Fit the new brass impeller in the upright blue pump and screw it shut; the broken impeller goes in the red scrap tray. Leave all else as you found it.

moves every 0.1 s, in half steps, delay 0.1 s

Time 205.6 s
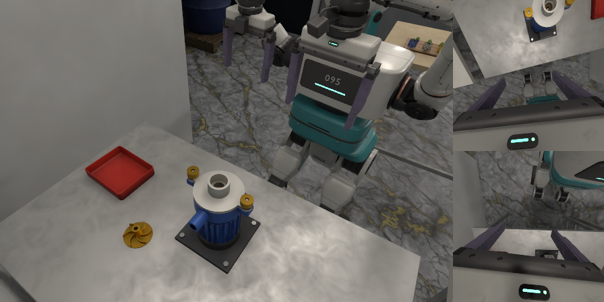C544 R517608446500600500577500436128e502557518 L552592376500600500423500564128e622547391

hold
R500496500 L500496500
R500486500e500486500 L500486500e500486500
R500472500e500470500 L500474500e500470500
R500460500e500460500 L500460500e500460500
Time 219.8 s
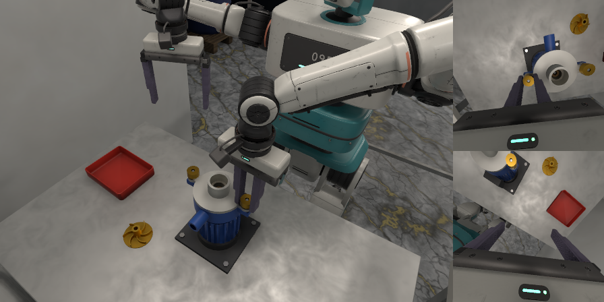C544 R472611408500600500403500525128e448564476 L514630343500600500414500550027e583534339

R500500500500600500500 L497500501500390500500e498500503
R500500500500600500500 L497500501500392500500e498498503
R498500499500600500500 L496500500500392500500e497500501
R500500500501600498500 L496500500500390500500e498504499
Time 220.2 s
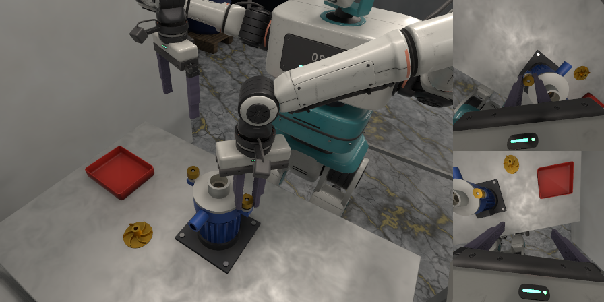C544 R472610408500600500448500585128e448563477 L514630343500600500405500470027e583533340

R500500500500600500500 L494500499500390500500e498504499
R497500501500594500500 L494500499500390500500e497502501
R498500499500558500500 L494500499500392500500e497502501
L492500497500392500500e498506496
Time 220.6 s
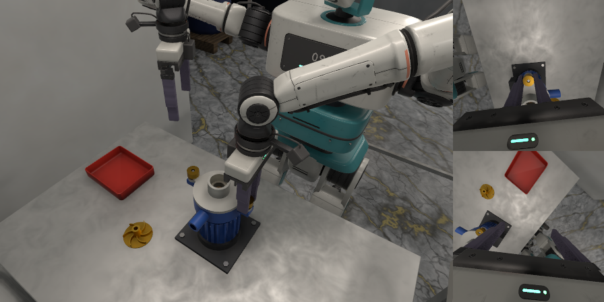C544 R472610408500600500516500599128e449562477 L514630343500600500459500409027e583533340

R500502500501502498500 L493500496500390500500e497500501
L493500496499390502500e498498503
R497502501500500500500 L493500496499390502500e498502499
R498500499 L494500494500390500500e499504497
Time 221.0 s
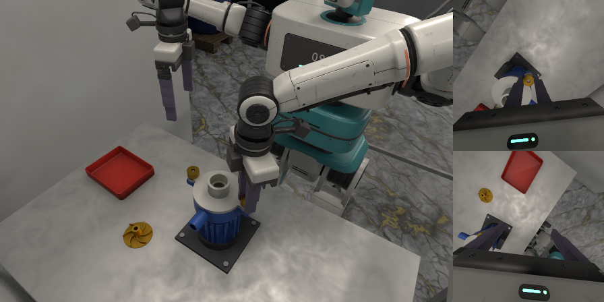C544 R472610408500600500520500598128e449562477 L514630343500600500540500408027e583533340

L494500494500392500500e498502499
L494500494497392501500e500500500
L497500493497390501500e501502498
L497500493498390499500e501498503
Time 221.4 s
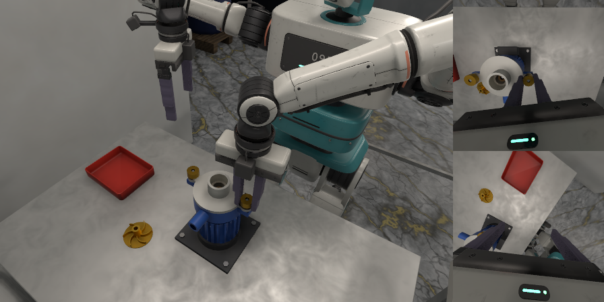C544 R472610408500600500520500598128e449562477 L514630343500600501595500468027e583533340

L497500493498390499500e499496506
L499500494498390499500e500498500
L499500494498390499500
L500500496498398499512
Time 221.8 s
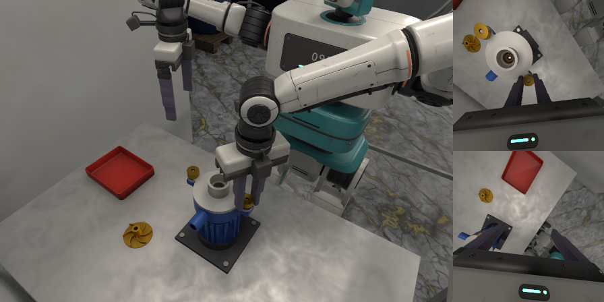C544 R472610408500600500520500598128e449562477 L514630343500600501587500550027e583533340

L500500496498438499500
L500500496498478499500
hold
hold
